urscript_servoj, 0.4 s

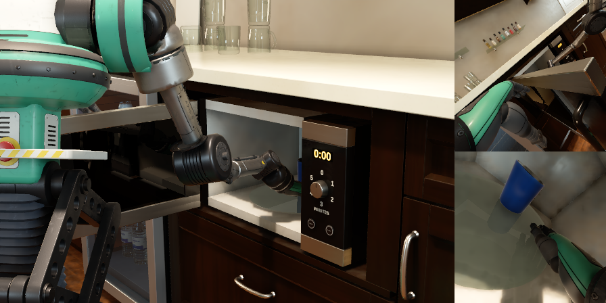R joints 23 16 12 67 -24 -46 55, 545 -509 -19, 9 -14 -99, 58 -80 17, 30, tips 55 104 74, 27 143 98, 6 154 101, -18 145 97, -40 123 85. L joints 26 32 -15 109 88 -67 -56, 486 74 234, 12 -47 -87, -19 85 -49, 96, tips 15 12 123, 21 -106 124, 4 -106 125, -13 -107 122, -28 -104 102. Torso joints 149. Camera -982 -502 536, 96 13 -23, 12 -99 -2
servoj([0.4090, 0.2739, 0.2152, 1.1687, -0.4162, -0.8012, 0.9571]) # right
rq_move(176) # right
set_thumb([0.055, 0.104, 0.074]) # right
set_index([0.027, 0.143, 0.098]) # right
set_middle([0.006, 0.154, 0.101]) # right
set_ring([-0.018, 0.145, 0.097]) # right
set_little([-0.040, 0.123, 0.085]) # right
servoj([0.4500, 0.5579, -0.2636, 1.8965, 1.5398, -1.1697, -0.9801]) # left
rq_move(0) # left
set_thumb([0.015, 0.012, 0.123]) # left
set_index([0.021, -0.106, 0.124]) # left
set_middle([0.004, -0.106, 0.125]) # left
set_ring([-0.013, -0.107, 0.122]) # left
set_little([-0.028, -0.104, 0.102]) # left
set_torso([0.149])

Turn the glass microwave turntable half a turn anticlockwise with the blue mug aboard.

servoj([0.4200, 0.2746, 0.2153, 1.1520, -0.4056, -0.8055, 0.9518]) # right
rq_move(183) # right
set_thumb([0.056, 0.104, 0.075]) # right
set_index([0.027, 0.143, 0.097]) # right
set_middle([0.004, 0.148, 0.107]) # right
set_ring([-0.018, 0.145, 0.098]) # right
servoj([0.4522, 0.5570, -0.2649, 1.8951, 1.5389, -1.1702, -0.9788]) # left
